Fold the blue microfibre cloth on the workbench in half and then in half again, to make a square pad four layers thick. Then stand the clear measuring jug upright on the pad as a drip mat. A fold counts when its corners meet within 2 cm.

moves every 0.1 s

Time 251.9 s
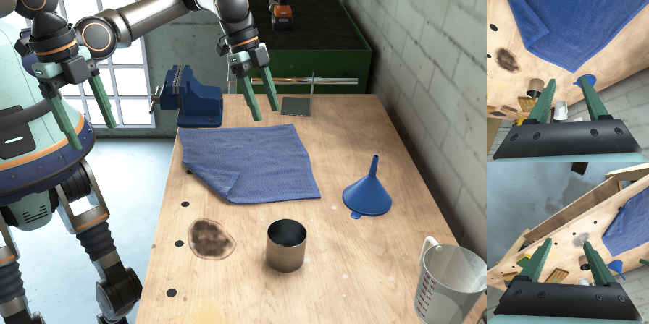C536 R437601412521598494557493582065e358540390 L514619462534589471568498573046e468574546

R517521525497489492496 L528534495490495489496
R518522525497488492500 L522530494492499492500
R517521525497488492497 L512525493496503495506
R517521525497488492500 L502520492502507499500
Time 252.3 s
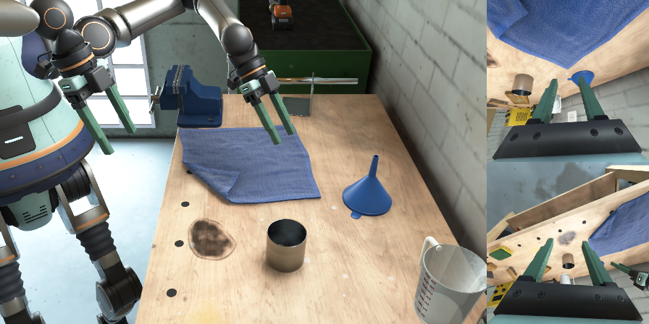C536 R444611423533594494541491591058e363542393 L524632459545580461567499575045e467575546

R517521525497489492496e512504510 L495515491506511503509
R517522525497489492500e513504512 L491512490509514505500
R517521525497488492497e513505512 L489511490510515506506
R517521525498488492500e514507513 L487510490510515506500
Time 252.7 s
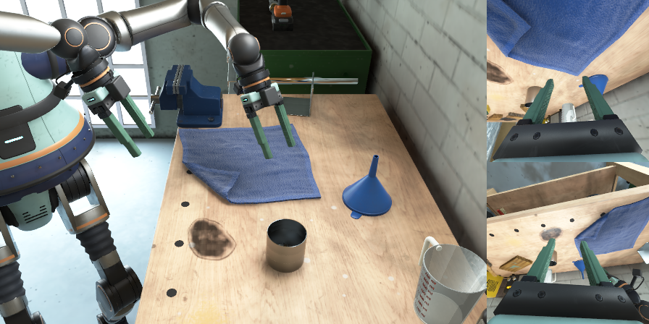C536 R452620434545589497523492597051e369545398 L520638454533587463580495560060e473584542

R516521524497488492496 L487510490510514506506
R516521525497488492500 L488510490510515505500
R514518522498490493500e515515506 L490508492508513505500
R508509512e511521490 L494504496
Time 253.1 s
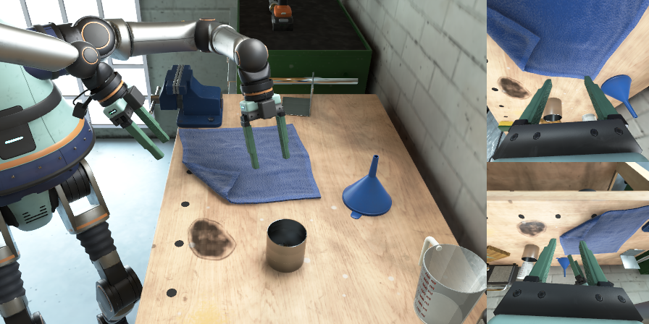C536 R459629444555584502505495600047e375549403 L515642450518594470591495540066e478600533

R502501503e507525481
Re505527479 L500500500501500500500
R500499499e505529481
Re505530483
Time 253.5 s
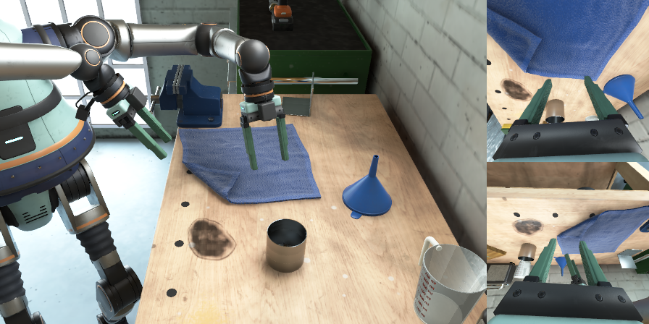C536 R460629445555583502505494600047e378561395 L515642450517594472592495539066e478601532

Re505532486
Re505533489
R501500500500500499497e505533492 L500500500500500500506
R505505506499497497500e506528498 L497503497502504501500
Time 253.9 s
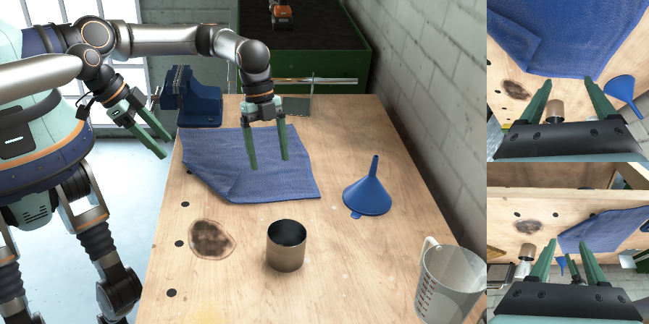C536 R460629445555583502505494600044e380575390 L515642450517594472592495539068e478601532

R511514516498493495497e508521506 L491507494506510503510
R514521520497491494500 L489510492509513505500
R514523520497491494500 L489512491510514506500
R511522515498493495500 L491515492508512505500
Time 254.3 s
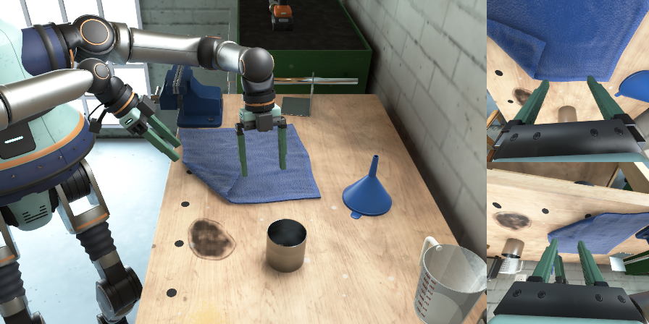C536 R465637452561579506492498600041e384583393 L511646447507598481597498522078e481607522

R509522511499495496500 L493520494506509503500
R507521507 L496523497503506502500
R505519504500499499500 L498523498
R503514502 L500517499
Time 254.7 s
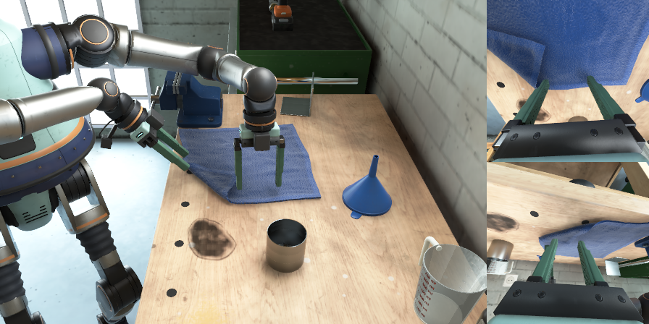C536 R468647456564577508488500599041e386588396 L509655445501599486599500512078e481611518

hold
hold
hold
hold
L500501500
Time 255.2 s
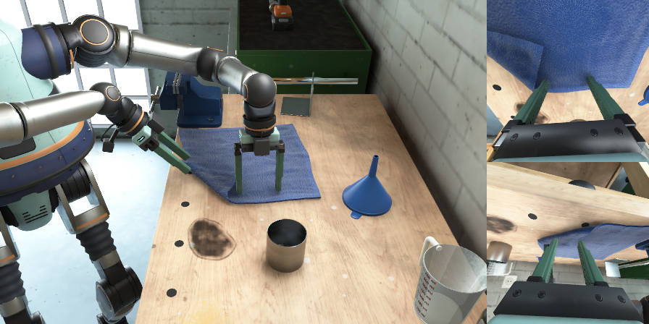C536 R469648456564577508487500599041e386589397 L509657445502599486599500513078e481612518

L500503500501500500500
L500505500
L500505500500500500500
L500506500
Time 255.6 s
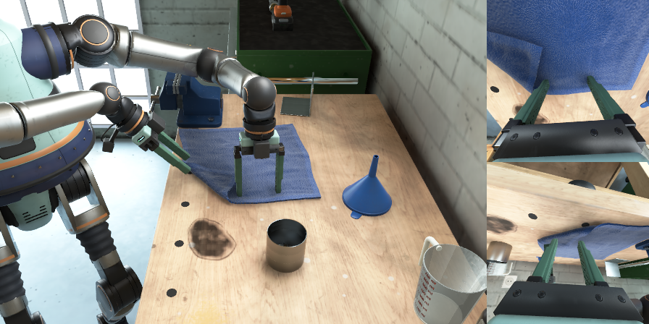C536 R469648456564577508487500599041e386589397 L509659445502599486599500513078e480613518

L500506500
L500500500
hold
hold
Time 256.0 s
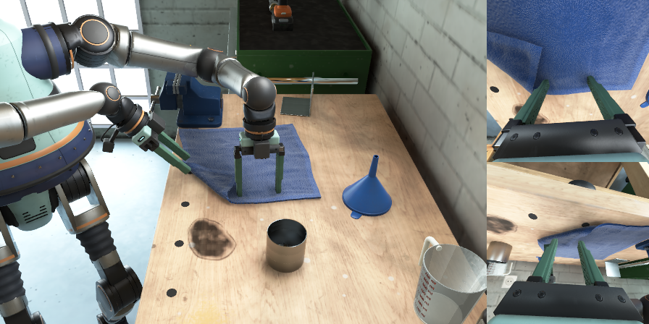C536 R469648456564577508488500599041e386589397 L509659445502599486599500513078e480613518

hold
hold
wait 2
L499501493
L498501485
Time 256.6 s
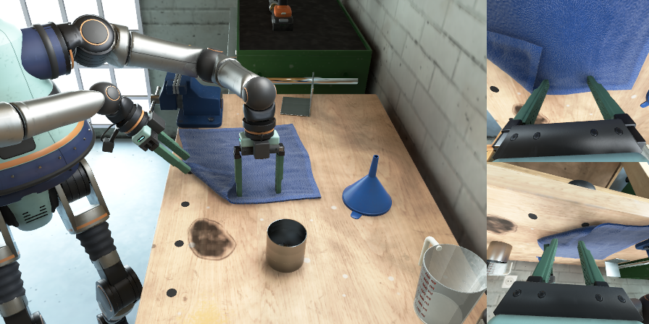C536 R469648456564577508488500599041e386589397 L509659444502599486599500513078e480613517

L498501476
L497502470
L497502467
L497501467
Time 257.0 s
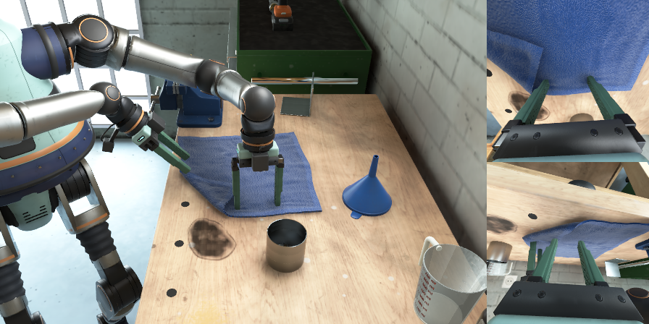C536 R469648456564576508488500599041e386589397 L508659432502599486599500513078e481616505

L498502470
L498502476
L499501485
hold
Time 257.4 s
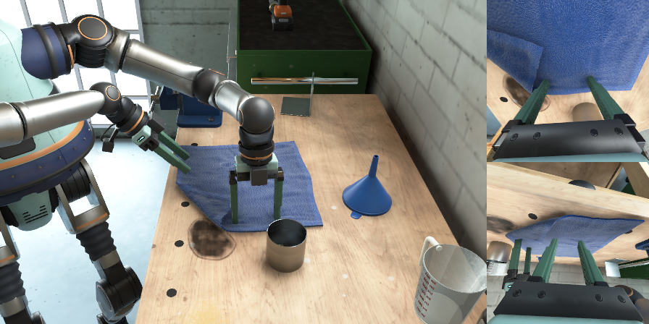C536 R469648456564576508488500599041e386589397 L507659422502599486599500513078e481617495

hold
hold
L501490501500496500497
L502480502499492499493
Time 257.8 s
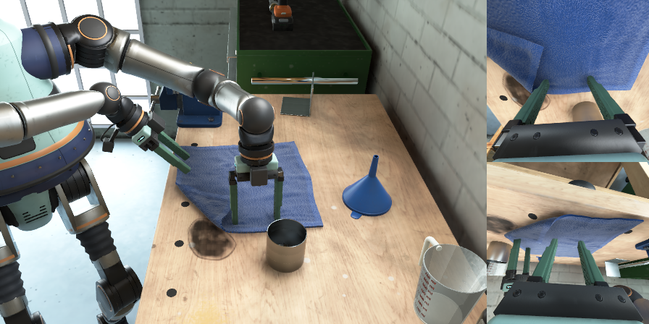C536 R469648456564577508488500599041e386589397 L507658422502599486599500513078e481617495

L504478506498488498500
L506483510497485497500
L509490513497484496500
L510496515497483495496
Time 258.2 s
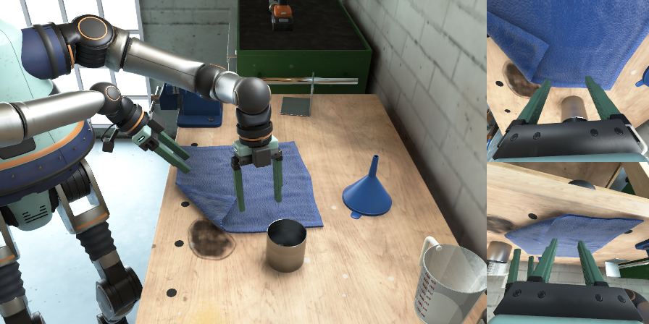C536 R469648456564577508487500599041e386589397 L509650426510598484594496535071e482615499

L510498515496483495500
L511498516496484495497
L511498516496484494500
L510499516497483494497
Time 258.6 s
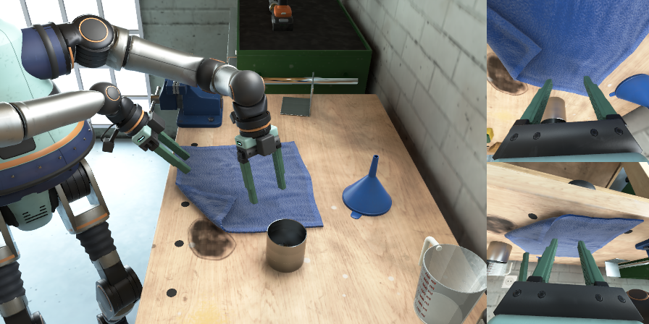C536 R469648456564577508487500599041e386589397 L514649433522596482581492558064e481615508

L510498516497483495500
L510498516496484495497
L511498517496483494500
L510498517497483495497
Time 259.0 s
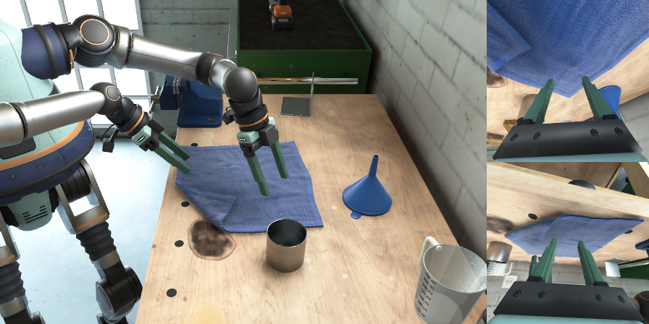C536 R469648456564577508487500599041e386589397 L518648440534592484563490577058e480614516

L510498516497484495500
L510498516496484494497
L510498517496483494500
L510498517496484495497
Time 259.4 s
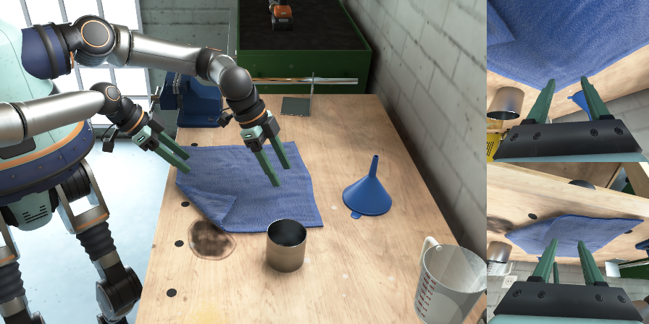C536 R469648456564577508487500599041e386589397 L522647446544589488544490589052e479613521

L510498517497484495500
L509498517497484495496
L510498518497483495500
L510498517496483495497
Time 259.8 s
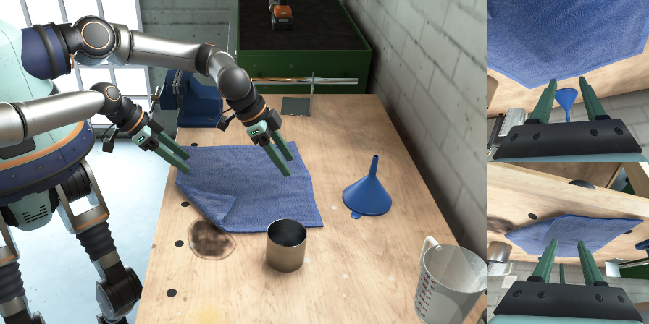C536 R469648456564577508487500599041e386589397 L527646455554584496517494598045e478612525

L509498517496483494500
L508498517497484494500
L507498516497486496500
L506498512498489497500
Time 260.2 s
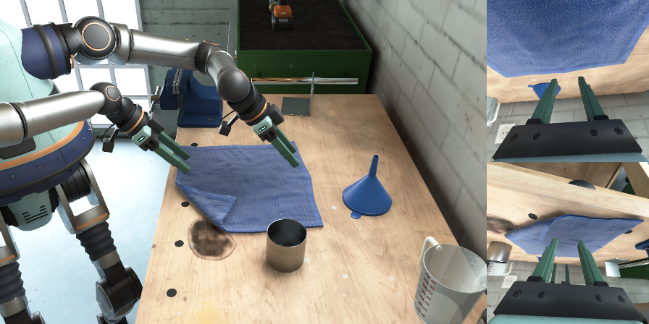C536 R469648456564577508487500599041e386589397 L531645462560580505493499600042e478611527

L504499507499494498500
hold
hold
hold
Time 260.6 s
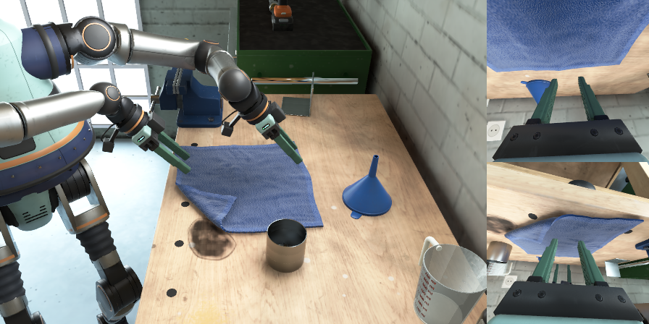C536 R469648456564577508488500599041e386589397 L532645464561579507487500599042e478611527

R502506500 L501507499e500499500
R503511500 L502513499
R504513500e501513502 L503517499e500501500
R504513500e500519502 L503520499e499506499
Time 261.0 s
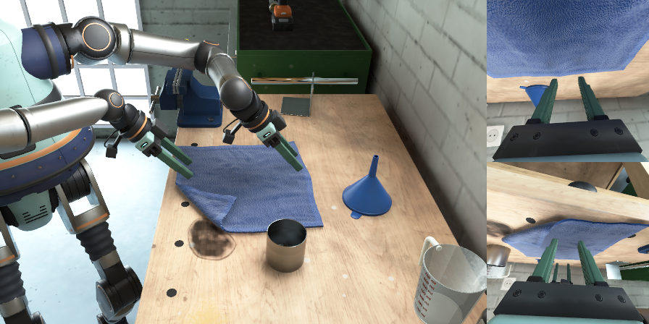C536 R470652456564577508487500599041e386592397 L532650463561579508488500599042e478611527

R504513499500501500500e500523503 L504518499
R504512499e498521501 L503515499
R502507500e499512501 L502508500
Re500505501 L500503500
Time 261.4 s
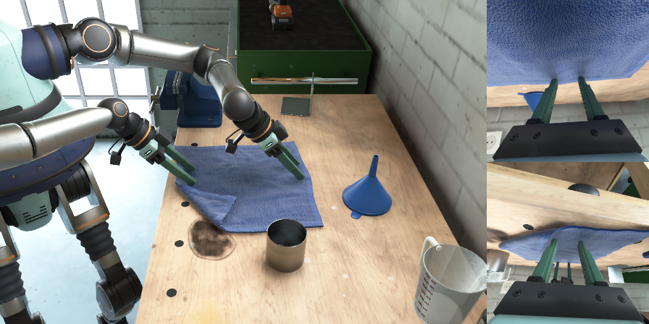C536 R471657455564577508488500599041e386600398 L534656463561579507488500599042e477614527

hold
R500500500
R500501500
R500503500 L500502500
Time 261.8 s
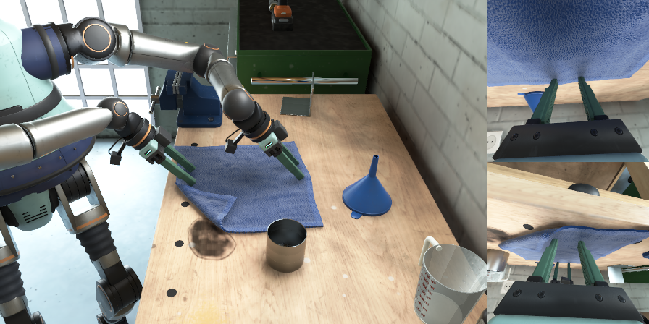C536 R471657455564577508488500599041e386600398 L534656463561579507488500599042e477614527

R500504500 L500505500
R500505500 L500506500
R500506500 L500506500
R500506500e499508501 L500506500501501500497
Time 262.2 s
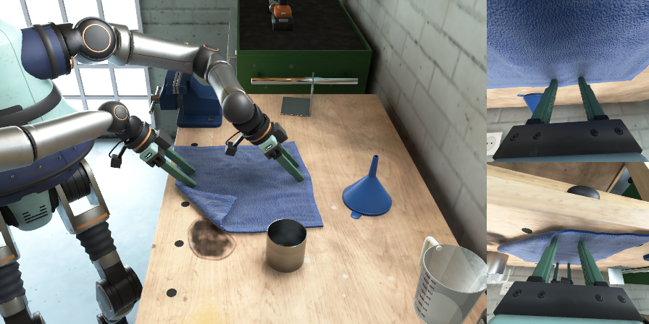C536 R471659455564576508488500599041e386601398 L534658463561579507488500599042e477614527

R500500500500500500497e500500500 L500500500500500500500
R500498500500500500509e500497499
hold
R500500500
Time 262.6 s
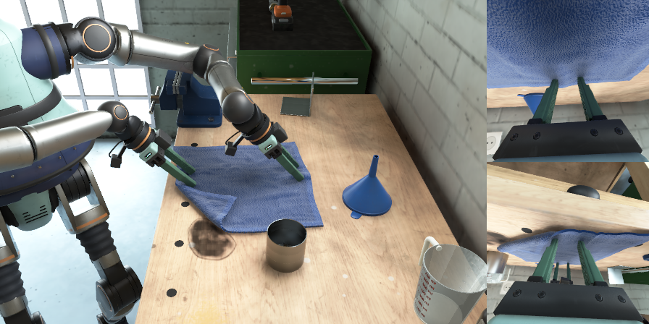C536 R471658456564576508488500599040e386602398 L534658463561579507488501599039e477614527

hold
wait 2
R500501499 L500502500501501500500
R500502500 L500503500
R500503500500500499500 L500503500500500499500
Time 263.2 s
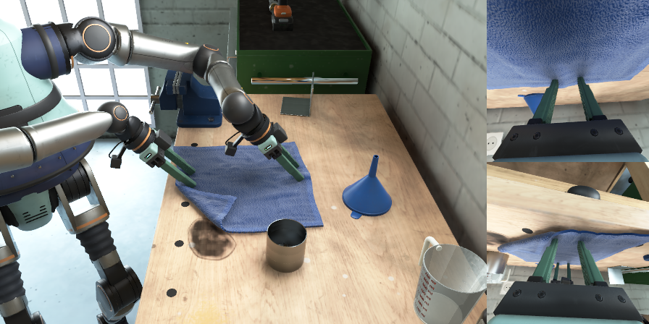C536 R471659455564576508488500599040e386602398 L534658463562578507488500599039e477614527

R501504500 L500504501
R501504500500500499500
R501504500500500499490 L501504500501500500490
R501503500501500500490 L501504500501500500490
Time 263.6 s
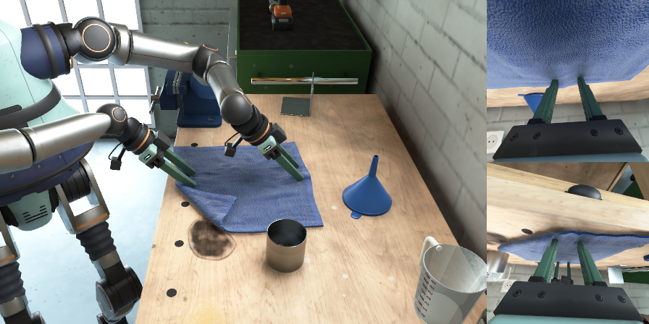C536 R471659455566575507488501599034e386602398 L534658463563577507488500599036e477614527

R500503501501500500490 L500505501500500500490
L500505501500500499492
R500503501500500500490 L500504500501500500490
R501503500500500500500 L500505500501500500492
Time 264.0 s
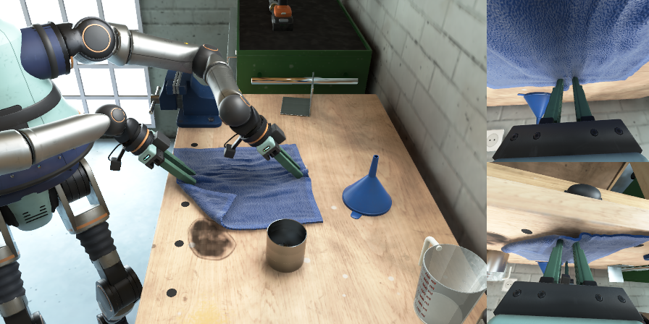C536 R471659455567574508488500599018e385603398 L534658463564576508488500599017e476614527

R501503500500500500491 L501505500500500500492
R501503500501500500491 L501505501500500500493
R501504500501500500495
R500503500500500500495
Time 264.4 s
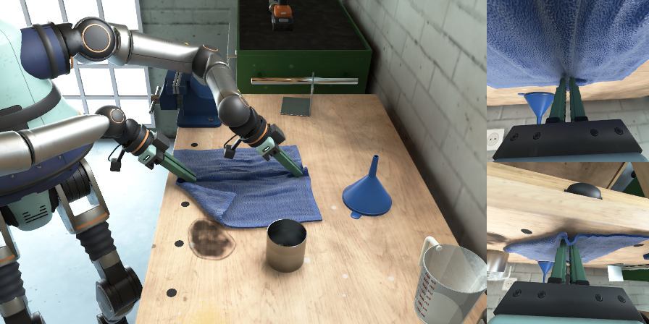C536 R471659455568573508488500599005e385603397 L534658463565575508488500599006e476614527

R500503500500500500500 L501504501501500500500
R501504500500500500500
L501504500500500500490
hold
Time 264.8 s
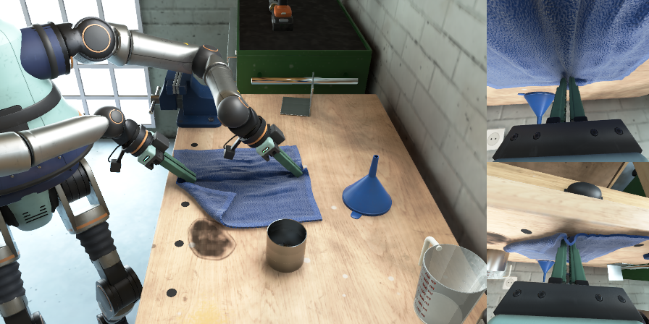C536 R471659455569572508488500599004e385603397 L534658463566575508488500599005e476615527

hold
R500492500 L501493500
R500480500 L501481500
R501467499500500500490 L501467500
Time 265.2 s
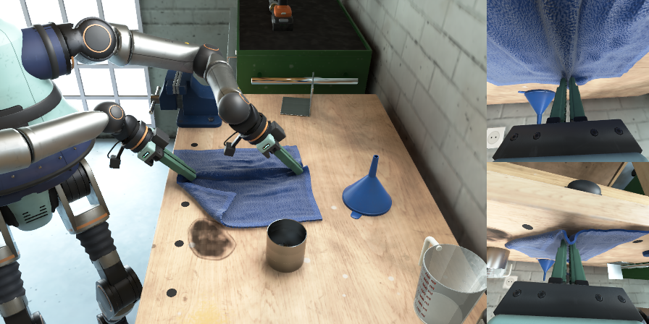C536 R471655455568573508488500599004e385601397 L534654463566575508488500599005e477613527

R500459499 L500458499
R500457499 L500455499
R500456499 L501455499
R500454499e499479498 L501455498e504496494
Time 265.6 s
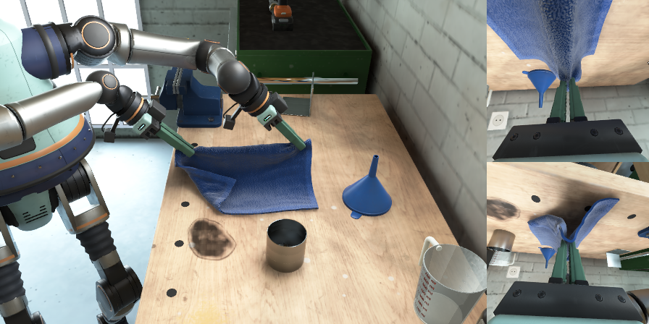C536 R472637455568573508488500599004e385590395 L534635462566575508488500599005e479610525

R500454499e499480500 L500455498e508492483
R500456498e500480502 L500456498
R500459498 L500459498
R500465498 L501465498
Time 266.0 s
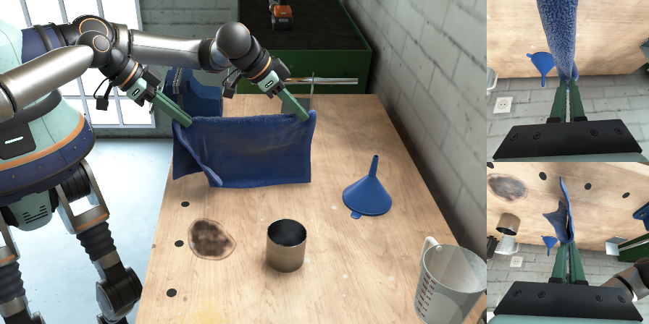C536 R471617454568573508488500599004e385582395 L534616462566575508488500599005e482606518

R500474499 L501474499500500500500e505489488
R501486499 L501486499e503490495
R501496500
hold
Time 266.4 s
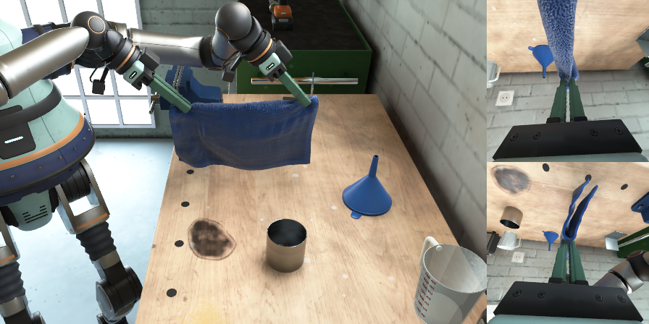C536 R472610454568573508488500599004e385578396 L534609461566575508488500599005e483603515

hold
hold
hold
hold
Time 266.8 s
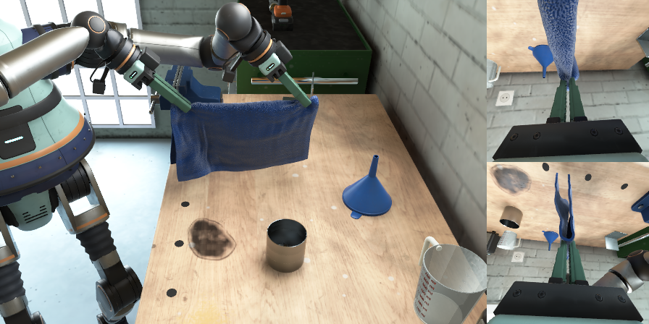C536 R472610454568573508488500599004e385578396 L534609461566575508488500599005e483603515

hold
hold
hold
hold
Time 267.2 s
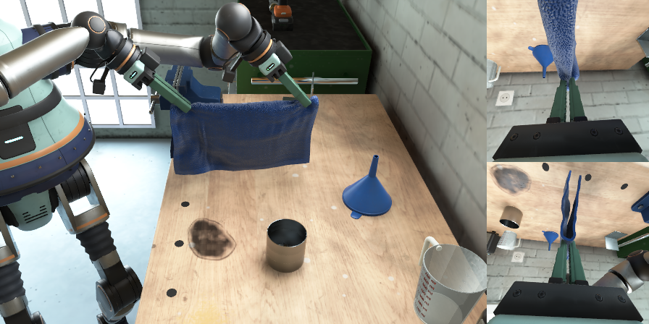C536 R472610454568573508488500599004e385578396 L534609461566575508488500599005e483603515

hold
hold
hold
hold
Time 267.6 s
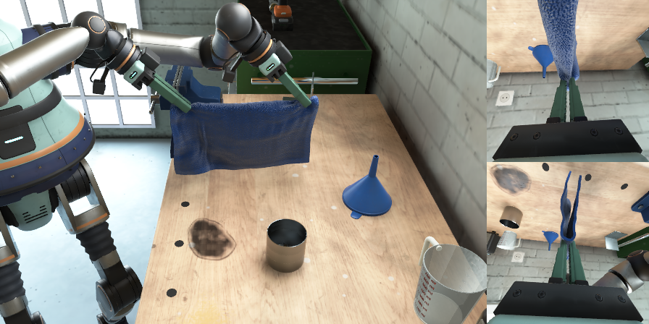C536 R472610454568573508488500599004e385578396 L534609461566575508488500599005e483603515

hold
hold
hold
hold
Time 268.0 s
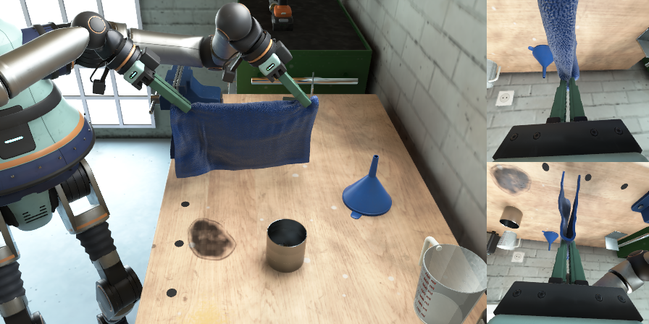C536 R472610454568573508488500599004e385578396 L534609461566575508488500599005e483603515

hold
hold
hold
hold
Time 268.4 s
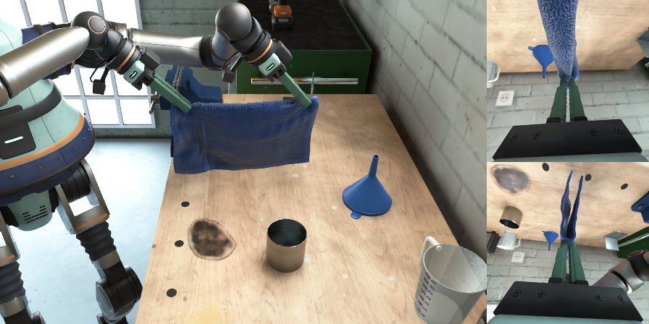C536 R472610454568573508488500599004e385578396 L534609461566575508488500599005e483603515

hold
hold
hold
hold
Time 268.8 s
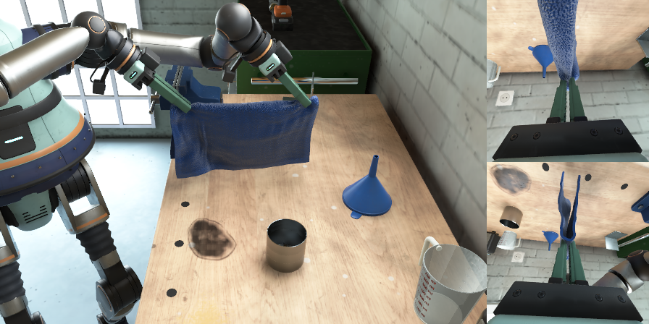C536 R472610454568573508488500599004e385578396 L534609461566575508488500599005e483603515

hold
hold
hold
hold
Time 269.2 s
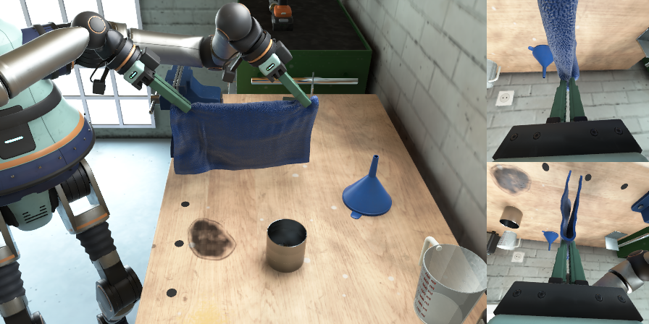C536 R472610454568573508488500599004e385578396 L534609461566575508488500599005e483603515

hold
R499507499 L500505499
R500515497 L500510497
R501519493 L500514493
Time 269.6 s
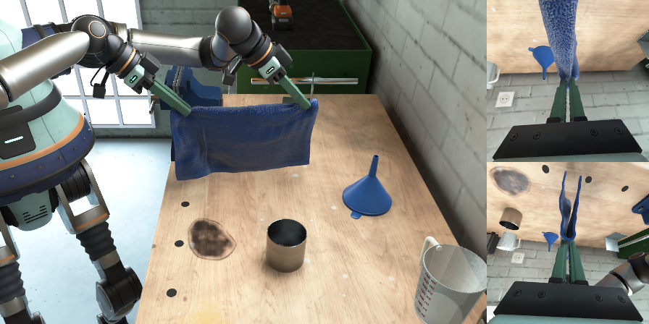C536 R472613453568573508488500599004e385580395 L534611461566575508488500599005e483604516

R501519490 L501516490500500499500
R500518489500499499500 L501517489
R500517490 L500517489
R499515495 L499519493
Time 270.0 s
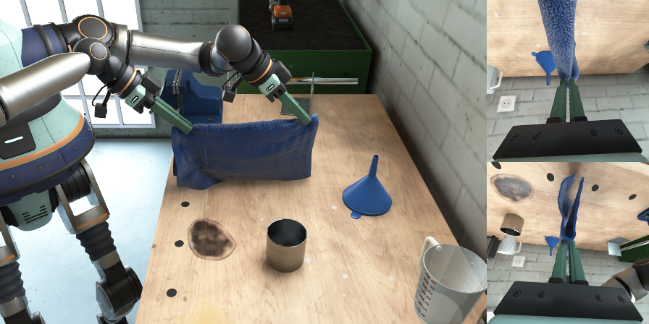C536 R472621449569572508488500599004e383584391 L534618456566575508488500599005e483607514

R498514500 L499521497
R499515500 L499522498
R500516496 L500521494
R501518490 L501520489
